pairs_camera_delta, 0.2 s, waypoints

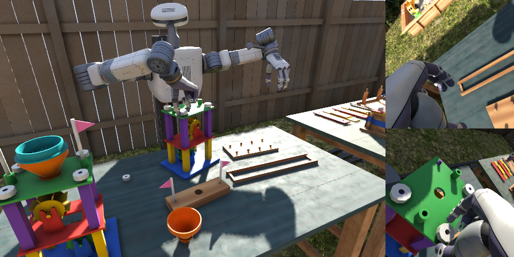R -34 -66 805, 4 92 40, 60 -34 73, 23, tips 15 21 124, 15 73 126, 6 43 74, -10 41 66, -21 39 59. L 365 -191 984, 4 92 40, -39 -35 85, 60, tips 15 -9 124, 24 -84 125, 6 -84 125, -10 -40 66, -22 -40 59. Base. Camera 529, -4 -92 -40

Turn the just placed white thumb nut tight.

R: position x=+0 y=-1 z=+0 rotation rx=-0.3 ry=-4.8 rz=-1.9 grip=+1 thumb thumb_x=+0 thumb_y=+0 thumb_z=+0 index index_x=+0 index_y=+0 index_z=+0 middle middle_x=+0 middle_y=+0 middle_z=+0 ring ring_x=+0 ring_y=+0 ring_z=+0 little little_x=+0 little_y=+0 little_z=+0 | L: position x=+0 y=+0 z=+0 rotation rx=-0.1 ry=-0.1 rz=+0.1 grip=-1 thumb thumb_x=+0 thumb_y=+0 thumb_z=+0 index index_x=+0 index_y=-1 index_z=+0 middle middle_x=+0 middle_y=+0 middle_z=+0 ring ring_x=+0 ring_y=+0 ring_z=-1 little little_x=+0 little_y=+0 little_z=+0 | base forward=+0 left=+0 turn_left=+0.0
